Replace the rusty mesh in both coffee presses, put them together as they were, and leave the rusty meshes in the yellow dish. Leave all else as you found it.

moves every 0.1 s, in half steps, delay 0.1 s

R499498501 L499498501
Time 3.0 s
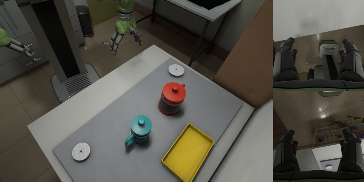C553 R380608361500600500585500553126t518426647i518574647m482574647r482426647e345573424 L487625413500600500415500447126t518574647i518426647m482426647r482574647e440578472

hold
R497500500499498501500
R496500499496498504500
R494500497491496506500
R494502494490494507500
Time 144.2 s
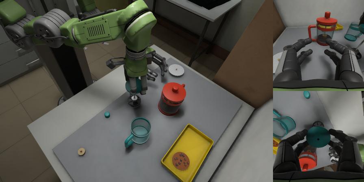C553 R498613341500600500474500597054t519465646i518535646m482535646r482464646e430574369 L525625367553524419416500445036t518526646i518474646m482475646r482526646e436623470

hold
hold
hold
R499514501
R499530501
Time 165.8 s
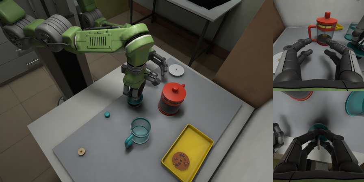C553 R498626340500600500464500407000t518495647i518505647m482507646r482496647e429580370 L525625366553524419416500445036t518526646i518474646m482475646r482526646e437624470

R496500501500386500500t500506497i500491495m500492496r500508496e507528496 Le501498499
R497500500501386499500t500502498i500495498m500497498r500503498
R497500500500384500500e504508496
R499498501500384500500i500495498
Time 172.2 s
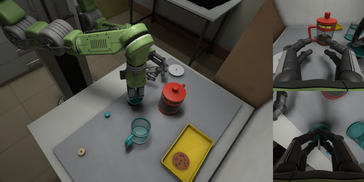C553 R498626341500600500528500404000t518494646i518505646m482507646r482496646e429584370 L525625367553524419416500445036t518526646i518474646m482475646r482526646e436623470

R497500500500386500500i500498498r500502498
R499498501500384500500t500502498r500502498e503502497
R499498501500384500500e501500499
R497500500500384500500e501498499
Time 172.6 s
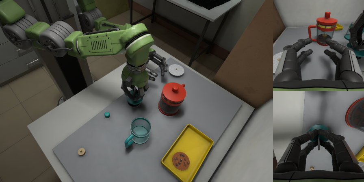C553 R498626341500600500592500460000t518493646i518506646m482508646r482495646e430585369 L525625367553524419416500445036t518526646i518474646m482475646r482526646e436623470

R497500500500386500500t500502499i500497499e501500499
R497498500500386500500e501500499
R496500501500384500500e501502499
R497500500500384500500e500502500
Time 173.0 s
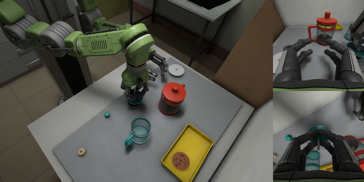C553 R498627341500600500584500554000t518493645i518506646m482508646r482495645e430585369 L525625367553524419416500445036t518526646i518474646m482475646r482526646e436623470

R499500501500384500500e501498499
R499498501500386500500r500503499e501498499
R499498501500386500500e500502500
R497498500500384500500e501502499
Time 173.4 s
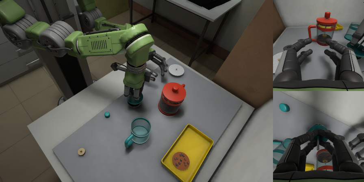C553 R498627341500600500523500597000t518493645i518506646m482508646r482495646e430585369 L525625367553524419416500445036t518526646i518474646m482475646r482526646e436623470

R497498500500384500500e501500499
R497500500500386500500e501500499
R496500501500386500500m500497499e500500500
R497498503500384500500e500502500
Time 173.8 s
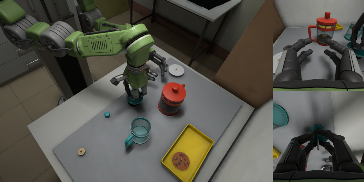C553 R498627341500600500432500573000t518493645i518506646m482508646r482495646e430585369 L525625367553524419416500445036t518526646i518474646m482475646r482526646e436623470

R499498501500384500500r500504499e500502500
R497500500500386500500
R497500500501386499500
R497506500501416499500
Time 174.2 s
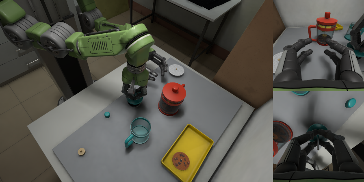C553 R498627341499600500400499505000t518493645i518506646m482508646r482495646e430586369 L525625367553524419416500445036t518526646i518474646m482475646r482526646e436623470

R497518500499462499500
R496520501499520499500
R496520501501576501500i500497499m500497499
R496518501501608501500t500510496i500487494m500487494r500513494
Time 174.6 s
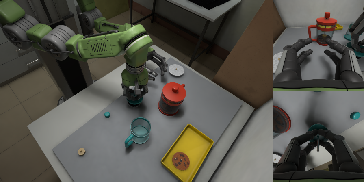C553 R498628341501600499400501493000t518492645i518505645m482508645r482496645e430589369 L525625367553524419416500445036t518526646i518474646m482475646r482526646e436623470

R497518500501616501500t500523488i500470481m500470481r500530480
R496518501501616501500t500533478i500458465m500457466r500542465
R494518500501616501500i500458465m500457466r500541465
R494518503501616501500t500529481i500460469m500460471r500538470
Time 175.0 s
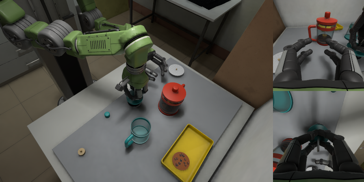C553 R498628341501600499429501570000t518495645i518504645m482507644r482497644e429585370 L525625367553524419416500445036t518526646i518474646m482475646r482526646e437623470

R494518503503618503500t500529481m500460470r500539469e496492501
R494518503504618501500t500530480i500459467m500459469r500540468e497494500 Le500502500
R496518501503616500500t500531479i500458466m500458468r500541467e497498500
R496518501501616501500t501532479i500457465m500457467r500542466e497504500
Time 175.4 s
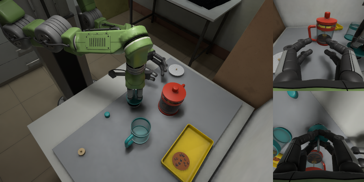C553 R498628340501600499518500598000t518495645i518504645m482507645r482498645e428580370 L525625367553524419416500445036t518526646i518474646m482475646r482526646e437623470

R496518504501618501500i500457466m500458468e499510501
R496518504503618500500t501528483i500461472m500462474r500538472e497512500
R496518504503616500500r500536472e497506500
R497518503501616501500i500461471m500460472r500537471e499508501
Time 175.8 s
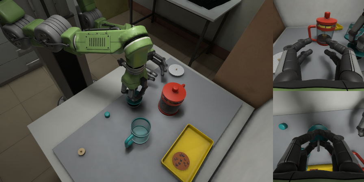C553 R498628340500600500586500550000t518495645i518504645m482507645r482498645e428580370 L525625367553524419416500445036t518526646i518474646m482475646r482526646e437623470

R497520503500618500500t500529481i500460469m500459471r500538470e499510501
R497520503500618500500t500529482i500460470m500460472r500539470e499510501
R496520504501616501500t500526485i500463475m500464476r500535475e499510501
R496520501501616501500t500526484i500463474m500463475e500512500
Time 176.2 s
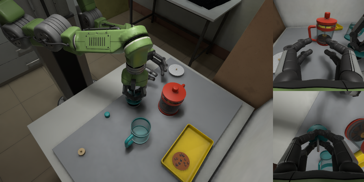C553 R498628341501600500597499477000t518495645i518504645m482507645r482498645e428580370 L525625367553524419416500445036t518526646i518474646m482475646r482526646e437623470

R497520500501618501500t500527483i500462473m500462474r500536473e499510501
R497520500501618501500i500462472e497512503
R496522501501616501500t500525485i500464476m500465477r500535476e499512501
R494528503500608503500t500521488i500469481m500470482r500530481e496514504
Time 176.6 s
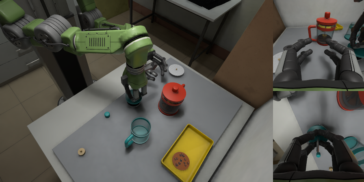C553 R498628340501600500546500411000t518495645i518504646m482507645r482498645e428580370 L525625367553524419416500445036t518526646i518474646m482475646r482526646e437623470

R494538503500598503500t500517491i500474486m500475487r500524486e496514501
R493542501501588501500t500513495i500480491m500481492r500518491e494518503
R494542503503586503500t500509497i500486495m500487496r500512495e496518501
R494544503504586504500t501507498i500490496m500491497r500508497e497520500
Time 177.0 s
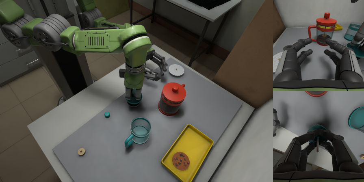C553 R498628340502600499478499402000t518494646i518504646m482508645r482498645e428580370 L524625367553524419416500445036t518526646i518474646m482475646r482526646e437623470

R494544503503586503500i500490496m500490497e496518501
R494536503503566503500
R496526504
R497512503
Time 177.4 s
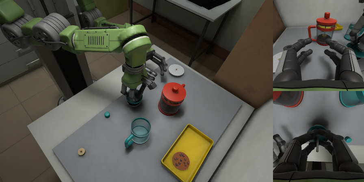C553 R498628340502600499433500425000t518494646i518505646m482509646r482497646e428579370 L525625367553524419416500445036t518526646i518474646m482475646r482526646e437623470

R499498504503504503500
R499492504501504501500t500507497
Rt500508497m500489496
Rt500509496i500488494m500488495r500510495
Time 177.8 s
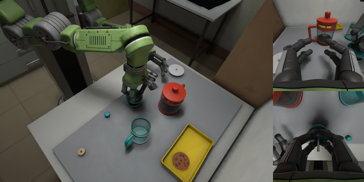C553 R498627341500600500432500427000t518494647i518505647m482508647r482497647e428577370 L525625366553524419416500445036t518526646i518474646m482475646r482526646e436623470

Rt500510495i500486493m500486494r500512494
R497498500t500510495i500485493m500485493r500513493
R499490499500482500500t500507496i500489494m500489495r500509495
R497476500500452500500t500495499i500503498m500502498r500496498
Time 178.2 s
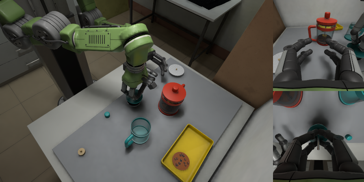C553 R498626341500600500433500426000t518494647i518505647m482508647r482497646e428577370 L525625367553524419416500445036t518526646i518474646m482475646r482526646e436623470

R497460503500424500500t500483500i500517500m500515500r500482500
R496450504500404500500t500481500i500521500m500518500r500479500e507490499
R496448504500394500500r500482501e509490497
R494448503500392500500i500509500e509486497
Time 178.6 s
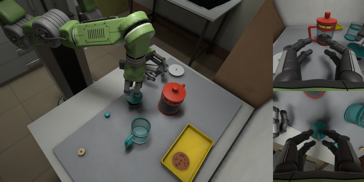C553 R498618341500600500489500401027t518477647i518520646m482521646r482480646e429575370 L525625367553524419416500445036t518526646i518474646m482475646r482526646e436623470

R489454494500394500500
R478470480500398500500
R464484465500398500500e483496486
R451496455500396500500e475500483
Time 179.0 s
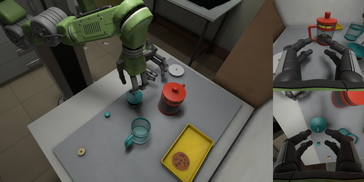C553 R495609338501600500563499423036t518474646i518526646m482525646r482474646e429573369 L525625367553524419416500445036t518526646i518474646m482475646r482526646e437624470

R446506452499392501500e471508484
R446514452494392503500e469512488
R448530455490392501500e463528497 Le501498499
R453550462486394500500e459556506 Le501496499
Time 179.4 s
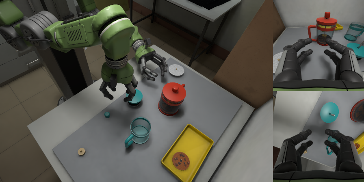C553 R484611328501600497600499493036t518474646i518526646m482526646r482474646e422574366 L525625366553524419416500445036t518526646i518474646m482475646r482526646e436623470

R458564471482398498500
R465570478479404493500
R473560487483422491500e453578518
R480542491490446493500e464546512 Le501498499
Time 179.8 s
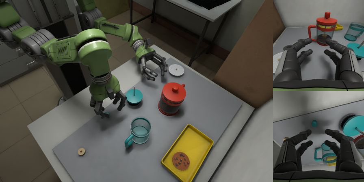C553 R476626321510599488578500562036t518474646i518526646m482526646r482474646e412592368 L525625367553524419416500445036t518526646i518474646m482475646r482526646e436623470

R490520496494468494500
R497508500
hold
hold
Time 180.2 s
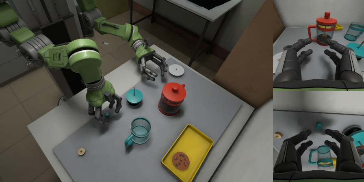C553 R474630320516598487564500577036t518474646i518526646m482526646r482474646e406599370 L525625366553524419416500445036t518526646i518474646m482475646r482526646e436623470

hold
hold
R497508503t500503500i500498500m500498500r500503500
R497518503t500507498i500490497m500490497r500510497
R500524503t500501500i500499500m500499500r500502500
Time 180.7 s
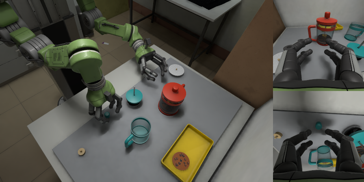C553 R474631321516598487565500576033t518476646i518525646m482525646r482475646e406600370 L525625366553524419416500445036t518526646i518474646m482475646r482526646e436623470

R499526501t500508498i500489497m500489497r500511497
R499522501t500498501i500503502m500503502r500497502
R499516501
R499508501m500506502r500494502
